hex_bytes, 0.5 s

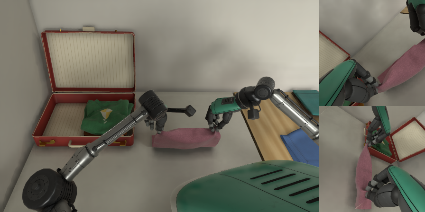R 221 612 610, 0 100 1, -94 -1 33, 0, tips 17 42 124, 22 56 126, 4 54 125, -13 47 122, -28 49 109. L 23 612 599, 0 100 1, -9 1 -100, 0, tips 14 -39 125, 22 -52 126, 6 -50 125, -13 -47 122, -28 -49 109. Base. Camera 769, 2 65 76, 100 -4 0

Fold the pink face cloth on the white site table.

A1972098E800800800FFF800800800800800800800800800800800800800800800848A48994800800800FFF800800800800800800800800800800800800800800800800800800
